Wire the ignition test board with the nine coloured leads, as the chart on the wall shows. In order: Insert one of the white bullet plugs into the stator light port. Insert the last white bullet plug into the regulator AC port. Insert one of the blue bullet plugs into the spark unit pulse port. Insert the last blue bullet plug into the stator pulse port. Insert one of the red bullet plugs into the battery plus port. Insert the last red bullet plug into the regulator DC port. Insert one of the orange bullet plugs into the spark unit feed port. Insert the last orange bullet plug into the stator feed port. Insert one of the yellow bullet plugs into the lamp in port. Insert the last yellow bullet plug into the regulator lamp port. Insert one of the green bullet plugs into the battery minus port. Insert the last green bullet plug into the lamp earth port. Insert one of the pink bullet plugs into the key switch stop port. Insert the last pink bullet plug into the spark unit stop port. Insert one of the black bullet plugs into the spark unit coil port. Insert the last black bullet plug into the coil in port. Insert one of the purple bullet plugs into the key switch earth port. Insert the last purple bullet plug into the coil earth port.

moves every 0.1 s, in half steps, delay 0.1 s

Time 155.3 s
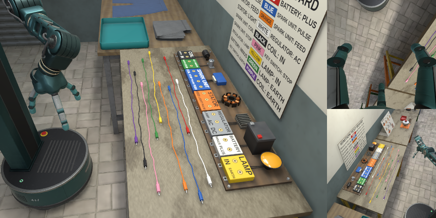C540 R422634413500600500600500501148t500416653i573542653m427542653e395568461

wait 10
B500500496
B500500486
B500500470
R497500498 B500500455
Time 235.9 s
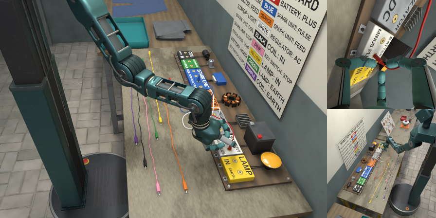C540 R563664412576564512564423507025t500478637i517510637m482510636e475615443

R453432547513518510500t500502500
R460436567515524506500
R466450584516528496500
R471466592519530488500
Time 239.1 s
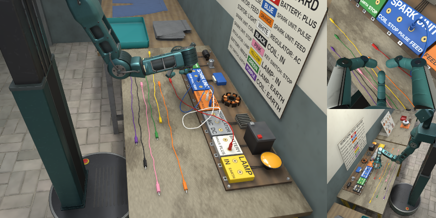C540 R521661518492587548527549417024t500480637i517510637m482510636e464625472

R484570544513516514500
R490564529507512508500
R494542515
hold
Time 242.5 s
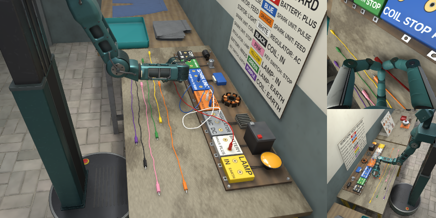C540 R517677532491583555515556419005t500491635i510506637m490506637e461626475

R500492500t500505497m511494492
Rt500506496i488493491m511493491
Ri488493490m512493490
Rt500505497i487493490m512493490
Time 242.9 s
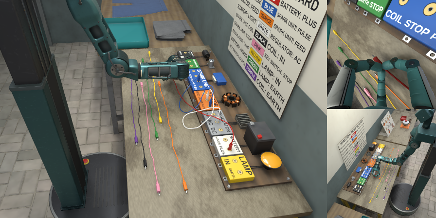C540 R517676532490583555515556419002t500494633i509505637m491505636e461626475

hold
hold
hold
hold
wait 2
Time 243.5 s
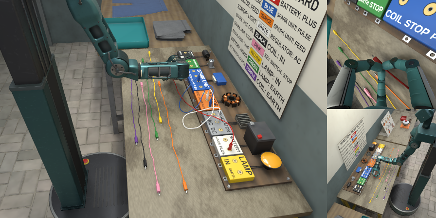C540 R517676532490583555515556419002t500494633i509505637m491505636e461626475

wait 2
R492476493497498498500
R483452486494494494500
R466440471487490490500
R449442457482486487500t500506497i486492489m514492489
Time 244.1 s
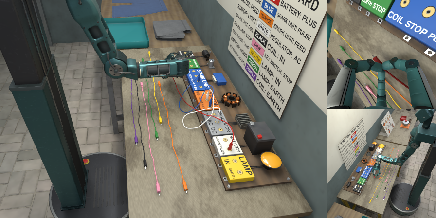C540 R515669530491584553518553417002t500494633i509505637m491505636e457628474

R435446444479484484500t500507496i484491487m515491487
R429452439479486481500t500508495i483490485m517490485
R433458432477492475500t500509494
R445464427479498472500i482490484
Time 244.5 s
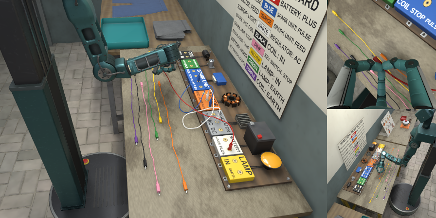C540 R502659518499592539532537413001t500494633i509505637m491505637e443630472

R464470429480506470500
R484476431481510469500
R500482436479510468500
R512484438479508468500
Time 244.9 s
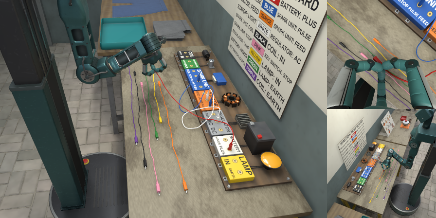C540 R496653503521594526534518408001t500495633i509505637m491505637e430631470

R521486443478504467500
R527488444475502467500m518490484
R532490444474498469500
R535492446472496472500t500505497i486492489m514492489
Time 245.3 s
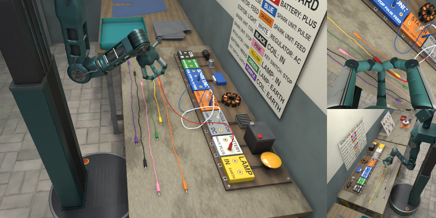C540 R502650491543590510533495406001t500495633i509505637m491505637e425631471

R540492447471492474500
R544494447468490475500
R547494446467490477500
R550494445468490479500t500507496i484491487m515491487
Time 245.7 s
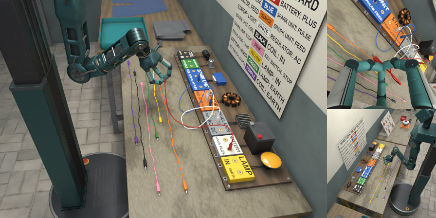C540 R510648479559581496535469412001t500495634i509505638m491505638e427631471

R552494445466488483500t500507495i484491486m516491486
R553494443465486485500
R558496443463484488500t500509494i482490484m518490484
R561498441464484491500t500508495i483490485m517490485
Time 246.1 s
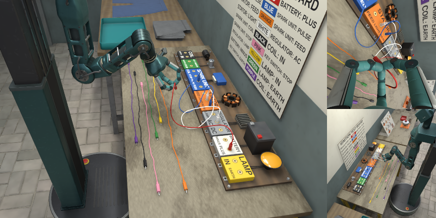C540 R521647467569570484538445425001t500495634i509505638m491505638e433631470

R568500437464484495500t500509494i482490484m518490484
R573502436464482498500i481489483m519489483
R582506434466480503500
R586512434469480510500
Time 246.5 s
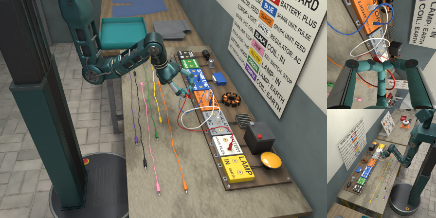C540 R536647454574563476544428447001t500495634i509505638m491505638e447630468

R591518437473480515500
R591526441476480518500
R586540450481482517500
R575552462484486512500
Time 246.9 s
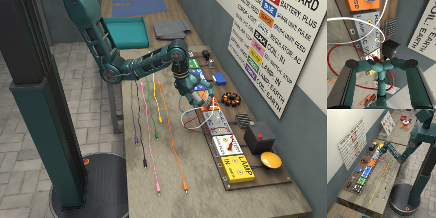C540 R554651441571566475559425469001t500495634i509505638m491505638e466624463

R555560476488490505500
R536560489492494498500
R517540498
hold
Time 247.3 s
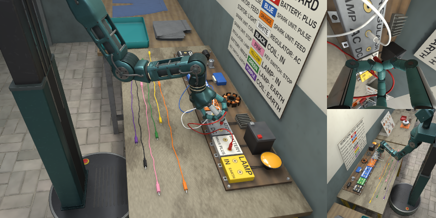C540 R565663436571566474562425478001t500495634i509505638m491505638e471621462

hold
Rt500506496i485491487m515491487
hold
hold
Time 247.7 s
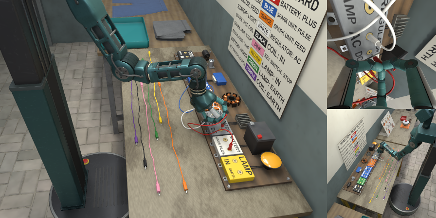C540 R565664436571566474562425478001t500495634i509505638m491505638e471622462

R499502502m514492488
R496504502498500499500
R496508502
R499508502
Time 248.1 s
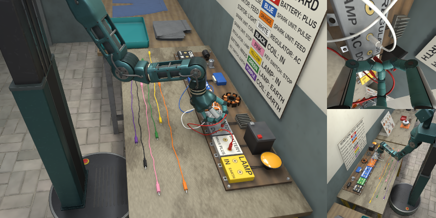C540 R565665437571565474562424478001t500495634i509505638m491505638e470622462

R502510501
R501510498
R500510500
R497512501
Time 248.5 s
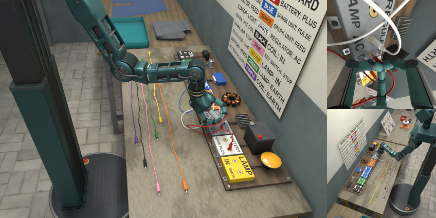C540 R565666437571565474562424478001t500495634i509505638m491505638e470622462

R497514501
R498516499501500503500t500507495i484491486m516491486
R498516499t500508494i482490484m518490484
R500510500t500510493i481489482m519489482
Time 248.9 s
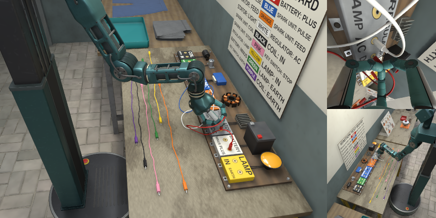C540 R565668437571565474561424478001t500495634i509505638m491505638e470622462

hold
hold
R497512501
R497518501501500503500
R495522501501500505500
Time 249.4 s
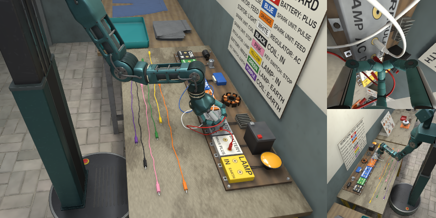C540 R565668437571565474561424478001t500495634i509505638m491505638e470622462

R495526501
R495526501
hold
R498510499501500503500
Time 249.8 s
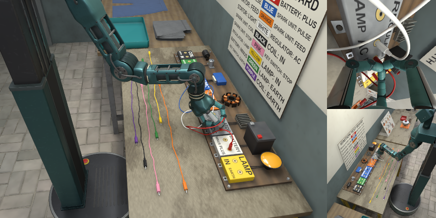C540 R565669437571566474562425478001t500495634i509505638m491505638e471622462

R501502498500500500500
R503502499499500497500
hold
hold
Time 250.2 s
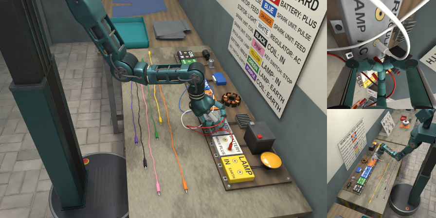C540 R565669437572565474561424478001t500495634i509505638m491505638e470622462

hold
Rt500507494i483490484m517490484
Rt500499498i492496491m508496491
Rt500489502i504502497m496502497
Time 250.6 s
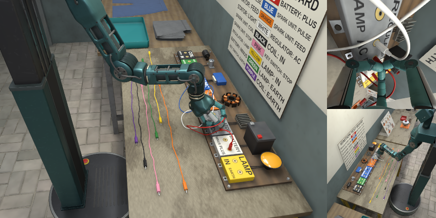C540 R565669437572565474561424478001t500495634i509505638m491505638e470622462

Rt500485503i508505499m492505499
Ri509505500m491505500
hold
Rt500495501i502501500m498501500
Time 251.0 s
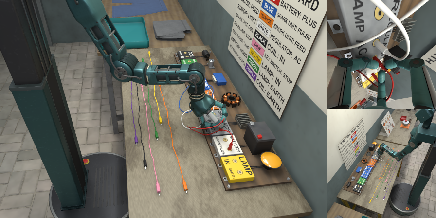C540 R565669437572565474561424478022t500482635i517510636m483510636e470622462

R498502499
R488492505501500503500t500496502
R470476513t500496502
R455452527507506504500t500497502
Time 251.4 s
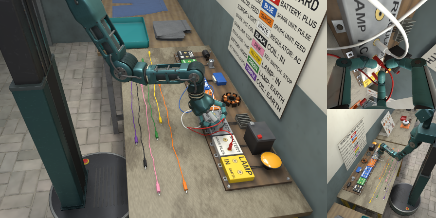C540 R562667438571566474562425478024t500479637i517510636m483510636e468623463

R442436541516514504500t500501500
R443432551522520501500
R449438556526522492500t500502499
R456450558527524485500
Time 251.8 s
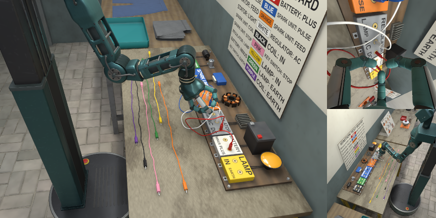C540 R551654447568569475558429461024t500479637i517510636m483510636e462626465

R456464560529524486500
R458476561531522490500
R459488560534520497500
R464496555537520500500
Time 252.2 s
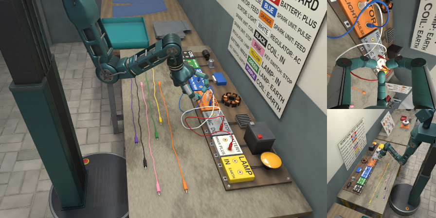C540 R542649460569569479545436438024t500480636i517510636m483510636e453629468

R466500552536518505500
R467504550534516508500
R466506547534516513500
R468506544535514515500
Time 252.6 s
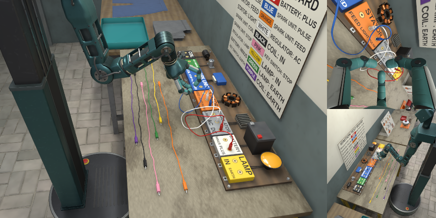C540 R535650470563577488538456419024t500480636i517510636m483510636e448630469

R471504543534514517500
R471504543533512519500
R471506543532512521500
R471506543530510524500
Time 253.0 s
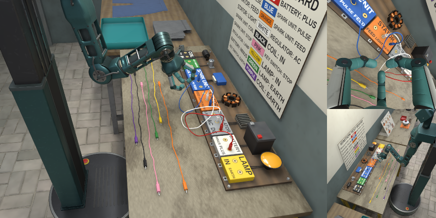C540 R529651480552586502534481408024t500480636i517510636m483510636e447630469

R471504543529508526500
R471504543529506526500
R470506545530506529500
R469508547526504531500
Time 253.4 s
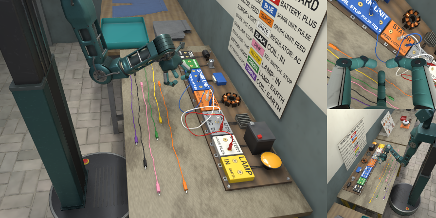C540 R522652489535592518530507405024t500480636i517510636m483510636e448630469

R467508546525500533500
R466512547523496532500
R465516549522494533500
R463524553521492532500
